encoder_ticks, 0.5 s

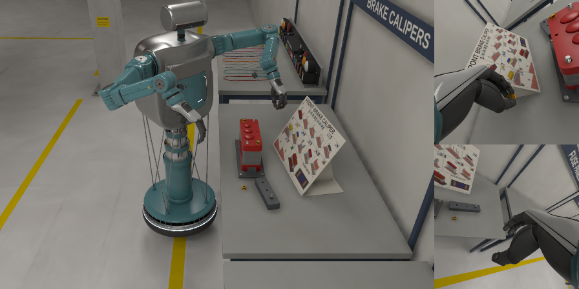R joints 93 62 -60 86 78 -79 11, 578 -393 318, 0 0 -100, 98 17 0, 59, tips 15 10 125, 24 84 125, 6 84 125. L joints 116 63 -115 123 59 -57 62, 492 253 188, 0 1 -100, -99 15 0, 10, tips 16 -33 124, 24 -57 125, 6 -59 125. Torso joints 299. Base. Camera 1530 -1235 1074, -59 61 -53, 71 70 1
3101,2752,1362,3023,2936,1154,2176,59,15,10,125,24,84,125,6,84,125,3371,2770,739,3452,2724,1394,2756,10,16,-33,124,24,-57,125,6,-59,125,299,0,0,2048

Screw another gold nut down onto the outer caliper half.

3101,2753,1362,3023,2937,1154,2176,59,15,10,125,24,84,125,7,84,125,3375,2753,751,3469,2728,1372,2781,0,15,-41,122,23,-56,125,6,-53,123,299,0,0,2048
